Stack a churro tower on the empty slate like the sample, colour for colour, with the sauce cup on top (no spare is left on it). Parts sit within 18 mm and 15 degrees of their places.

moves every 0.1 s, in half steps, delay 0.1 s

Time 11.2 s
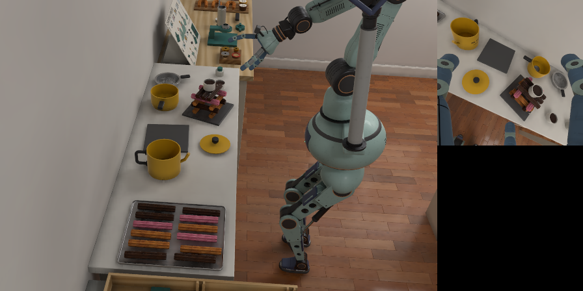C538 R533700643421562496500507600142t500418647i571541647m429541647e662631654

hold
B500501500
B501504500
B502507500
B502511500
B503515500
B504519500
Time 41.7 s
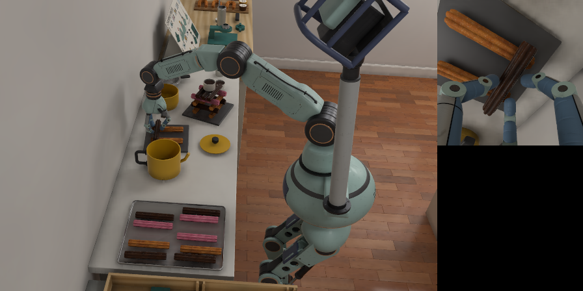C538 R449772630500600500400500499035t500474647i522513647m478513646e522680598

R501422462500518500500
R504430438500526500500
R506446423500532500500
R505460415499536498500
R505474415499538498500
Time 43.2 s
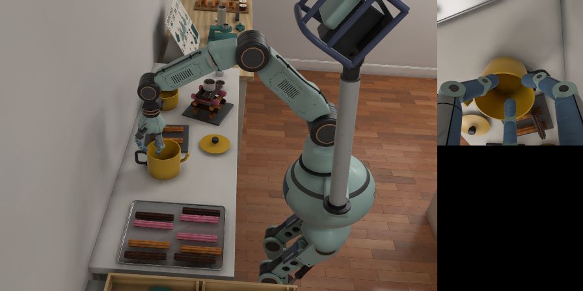C538 R454753566500600500442500581037t500474646i523513647m477513646e532656568

R505514415499538498500
R508518416499536498500
R508522416500536500500
R507526414500538500500
R507530414500538500500
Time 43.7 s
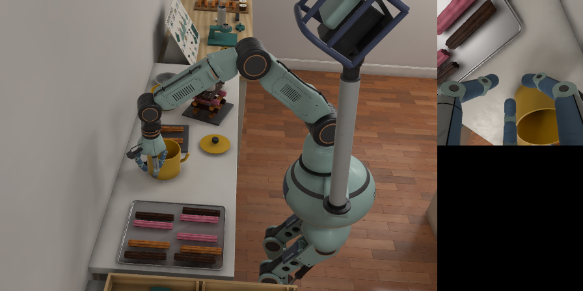C538 R456758545500600500470500595037t500474646i523513647m477513646e532657560

R505534415500536500500
R505540419498534501500
R507548427498532501500
R507548446500524500500
R502540466500516500500
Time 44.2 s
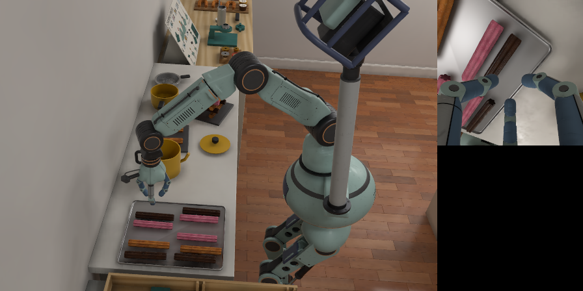C538 R457768524500600500502500600037t500474646i523513647m477513646e528664549

R502524485
hold
hold
hold
R500524500500502500500
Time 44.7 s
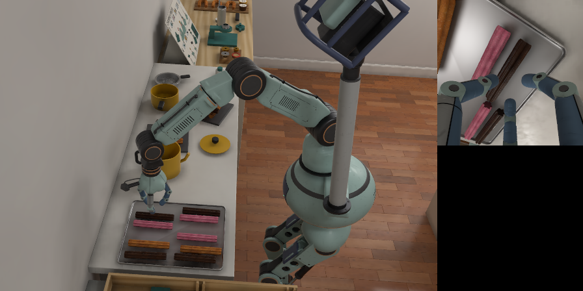C538 R457773521500600500507500600037t500474646i523513647m477513646e527667546

R502546499
R502548501
R502538501
R500520500
R500506500
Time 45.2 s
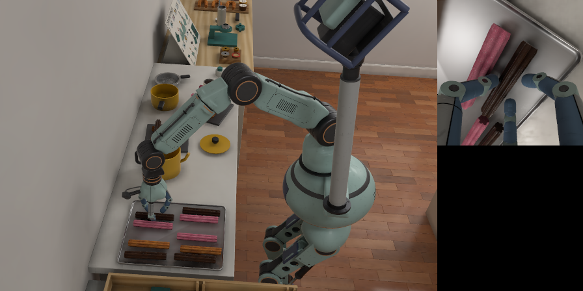C538 R458782520500600500508500600037t500473646i523513647m477513646e524671545

hold
Ri496497500m504498500
hold
Ri496497500m504498500
Ri495498500m504497500
Ri495498500m504497500
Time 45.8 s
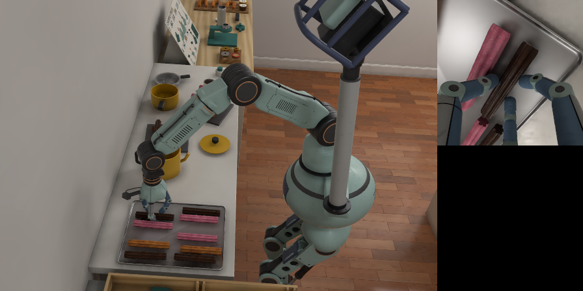C538 R458783521500600500508500600031t500473646i519511647m481511646e524671545

Rt500501500i498499499m501499500
Rt500504499i496497498m503498498
Rm503498498
Rt500505499i496497498m504498498
R500498500
R500492500
R500472500
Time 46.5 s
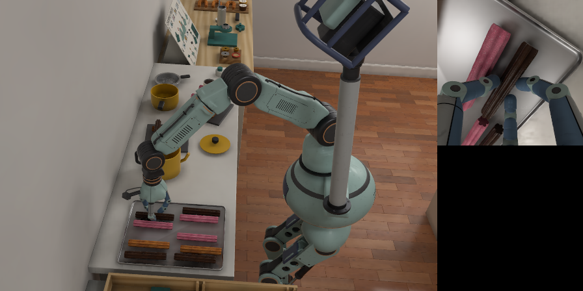C538 R458782520500600500508500600023t500475646i514509646m485509645e524671545

R499450504500498500500t500504499
R501432525500490500500
R504422549500480500500
R506426569498470501500
R508438581500464500500
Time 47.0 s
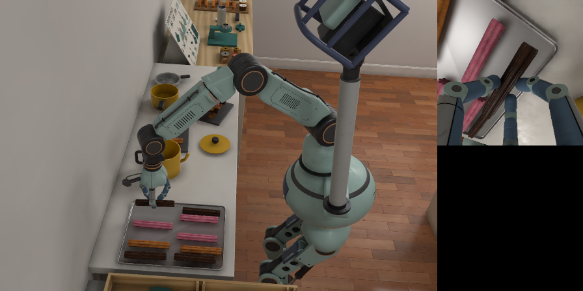C538 R458768526500600500500500600023t500476647i514509645m486509645e529663550

R507452586500462500500
R508458588500462500500
R508466589500462500500
R508470589502462499500
R508476588502462499500
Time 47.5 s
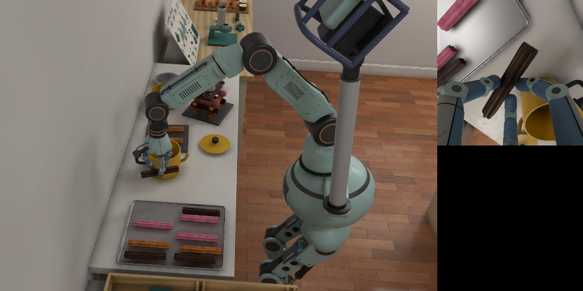C538 R461755549499600499465500594022t500476647i514509645m486509645e536653561

R508478588500462500500
R510482587500462500500
R510484589500460500500
R508488588502462499500
R508490588502462499500
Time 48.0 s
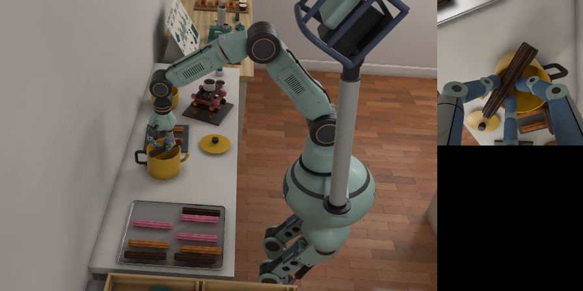C538 R463750573500600499434500575022t500476647i514509645m486509645e540649571

R510494587500462500500
R510496587500460500500
R508500588501460502500
R508506588501462502500
R508512589502462499500
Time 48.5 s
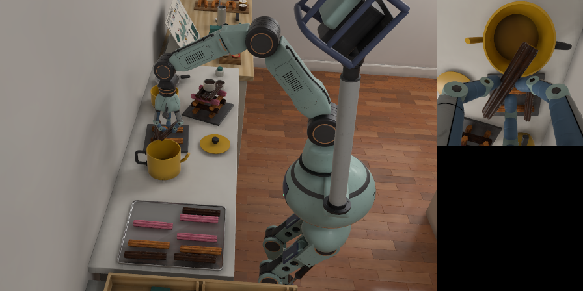C538 R465748597500600499411500546022t500476647i514509645m486509645e541649580

R510518587502462499500
R510528589500462500500
R509536585501462502500
R508556575502466501500
R507568558502474499500
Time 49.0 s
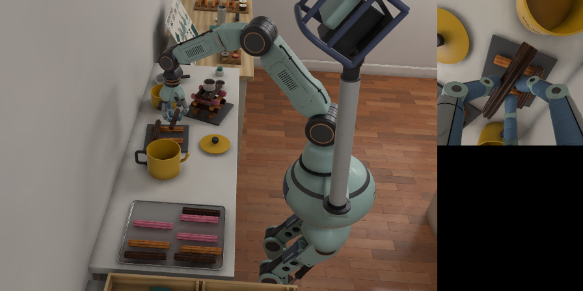C538 R468756623500600499400500509022t500476647i514509645m486509645e537656593

R504566534500484500500
R502554514
R503530503
hold
R499500498
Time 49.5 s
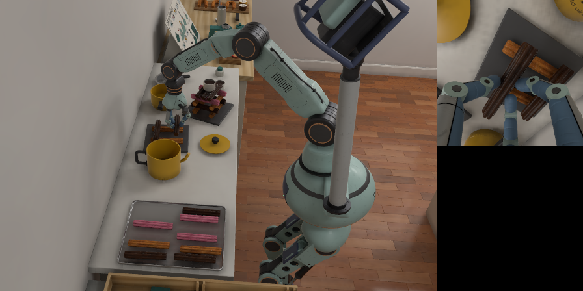C538 R469769630500600499400500499022t500476647i514509645m486509645e534662597

hold
hold
hold
R502516499
R502530499
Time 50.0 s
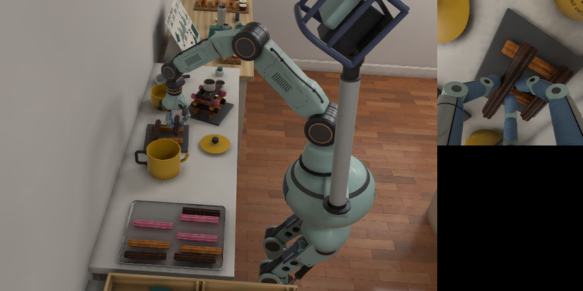C538 R469769630500600499400500499022t500476647i514509645m486509645e534662597

R500532500502502499500
R500524500i497498499m502498500
R500514500t500502499i500499500m500499500
Rt500500499i505501501m495501501
R500500500t500499500i508503501m493503501
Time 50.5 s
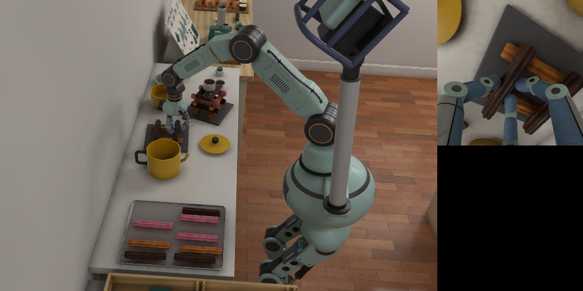C538 R469776630500600500400500500023t500476646i514509646m485510645e532665598

Rt500499500i508503501m492503501
Ri506503501m494503501
R500496500i502501500m497501500
R500478500
R499454496t500498500i502501500m499501500
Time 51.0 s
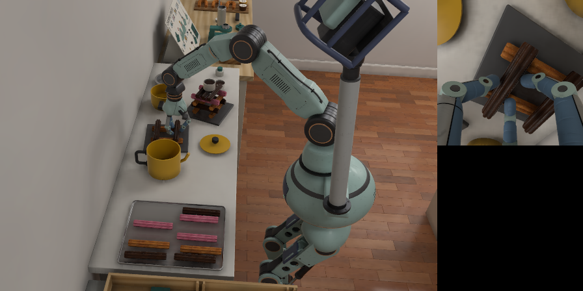C538 R469775630500600500400500500035t500475646i522513647m478513646e532665598

R496436480498506501500
R495428457498514501500
R492432433500522500500
R491446415500528500500
R489460403499532498500
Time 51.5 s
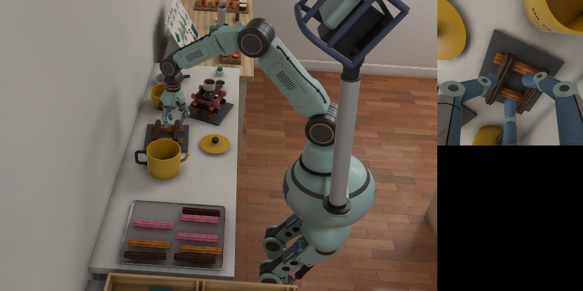C538 R467757616499600500401499515038t500473646i524514647m477514646e538654589

R490470399499534498500
R490480399499534498500
R490486399499534498500
R490490397500536500500
R490494397498536501500
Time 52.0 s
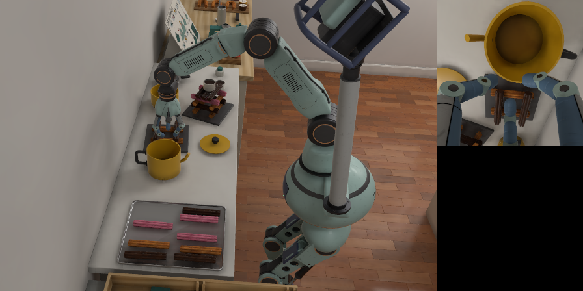C538 R465751588500600501411500546038t500473646i524514647m477514646e540650577

R489498395498534501500
R489500395499534498500
R489504395499536498500
R490506397498536501500
R491508396498536501500
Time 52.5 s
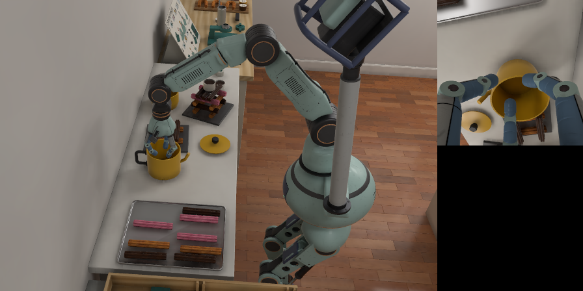C538 R462752562500600500429500570038t500473646i524514647m477514646e539650568

R490510399500534500500
R490514399500534500500
R491516396498536501500
R490518397498534501500
R490520399500534500500
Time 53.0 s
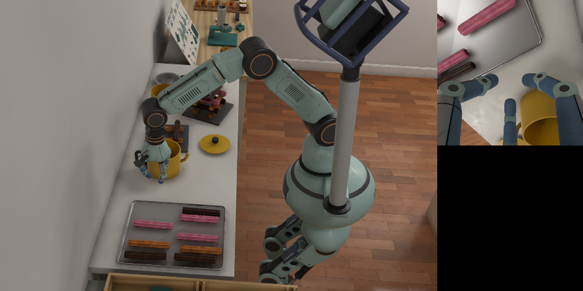C538 R459755532500600500458500591038t500473646i524514647m477514646e534656553

R490524399500534500500
R491526400498534501500
R491530402498534501500
R492534404500532500500
R492540411500530500500
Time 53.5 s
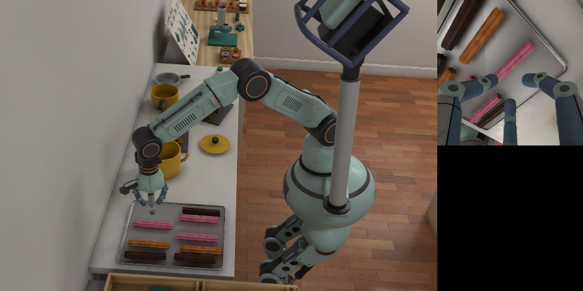C538 R457762507500600500486500599038t500473646i524514647m477514646e529665542

R493544421500526500500
R496542445498518501500
R497536463498512501500
R499520482
R499508496501502502500
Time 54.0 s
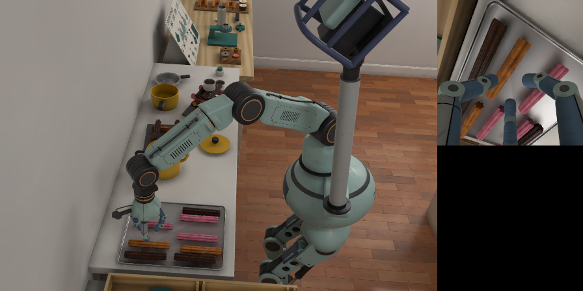C538 R456772490500600500505500600038t500473646i524514647m477514646e525679530

hold
hold
R500524500500502500500
R501546502
R501550502499502498500
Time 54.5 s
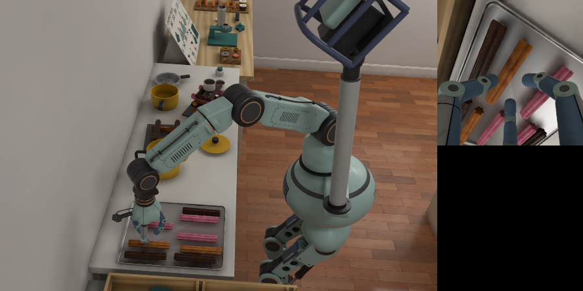C538 R456776490500600500506500600038t500473646i524514647m477514646e525680530

R500536500
R500518500
R500506500
hold
Rt500505500i496498500m504497500
R500500500t500509500
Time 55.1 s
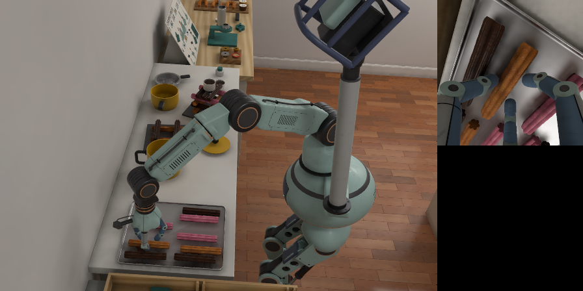C538 R455782490500600500507500600038t500473646i524514647m477514646e523684530

Rt500505500i496498500m504497500
Rt500499500i495497500m505497500
hold
Ri495496499m505497499
Rt500506499i496497498m504497498
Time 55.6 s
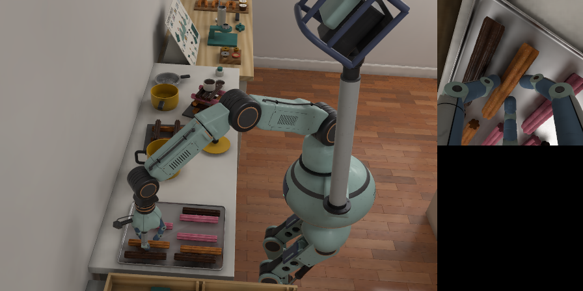C538 R455782491500600500507500600030t500475647i519512647m481511647e523684530

Rt500507498i496497497m505497497
Rt500507498
R500500500
R500494500
R499472502
R500450506
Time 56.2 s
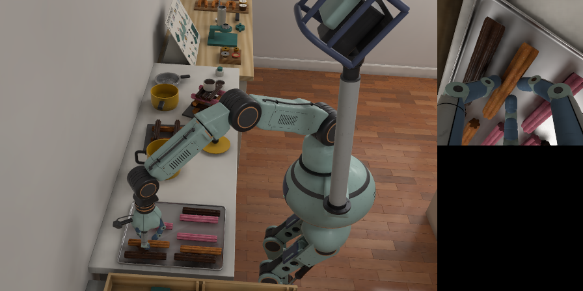C538 R455781491500600500507500600024t500477647i516510645m485511646e523684530

R500434529
R502428554
R501434579500498500500
R501446594
R504458601500498500500
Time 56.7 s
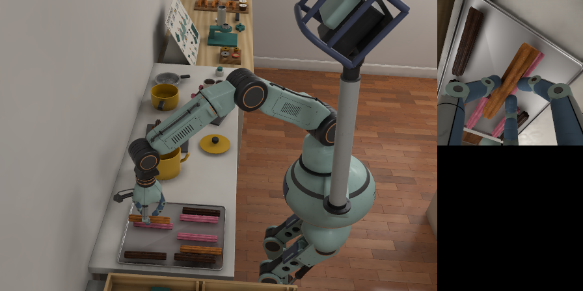C538 R456764504500600500506500600024t500477647i516510645m485511646e527671537

R503464606
R503470606
R503474606500498500500
R503478608
R502480610502498499500
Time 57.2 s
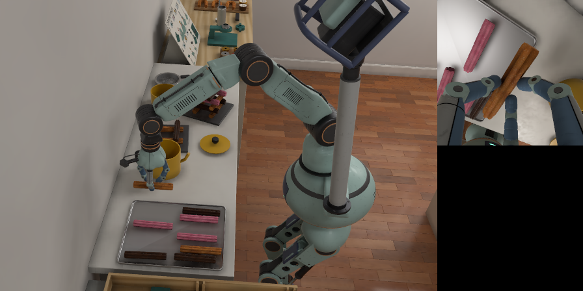C538 R457756533499600499504501600024t500477647i516510645m485511646e532658553

R502482610
R503484608
R504488610500498500500
R504490610
R502492610502498499500
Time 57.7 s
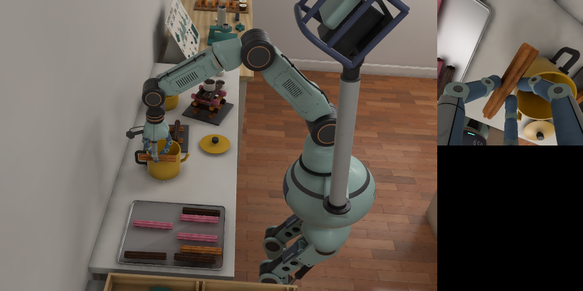C538 R458752563500600499503501600024t500477647i516510645m485511646e535653566

R502494610502498499500
R503496612
R505498611
R505500611500498500500
R504504610
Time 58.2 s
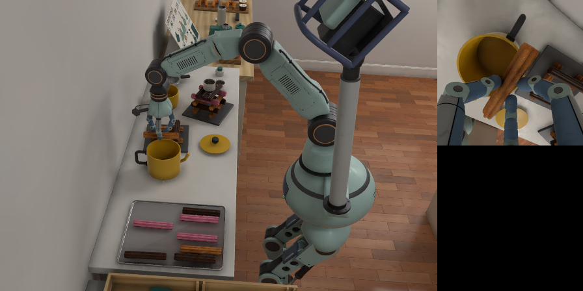C538 R459750594500600499502501600024t500477647i516510645m485511646e536654578

R504508610502498501500
R502510610502498501500
R504516610
R505522607500498500500
R504532601
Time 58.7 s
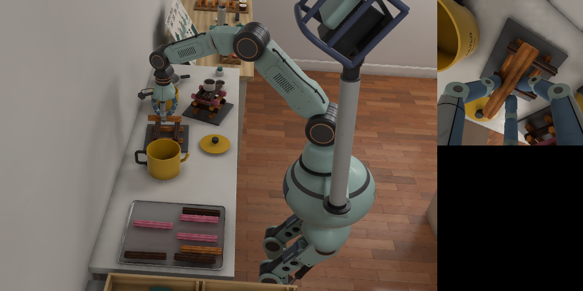C538 R460754626500600499499501600024t500477647i516510645m485511646e533661595

R503540587
R502542562
R503540537502498501500
R500524515
R501508502
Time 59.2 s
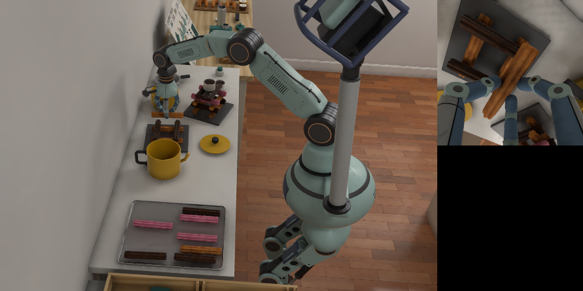C538 R460763641500600500498500600024t500477647i516510645m485511646e530669603

hold
R500500500
R500502500
R500516500500502500500
R502530499
R502532499
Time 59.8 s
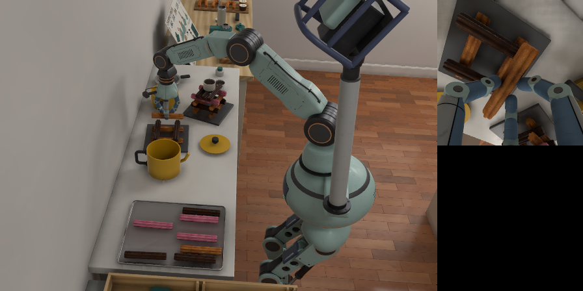C538 R460765641500600500499500600024t500477647i516510645m485511646e530670603

R500524500
R500514500t500503499i500499500m500498500
Rt500500499i503501501m496500501
Rt500498500i506502501m494502501
Rt500498500i506502501m493502501
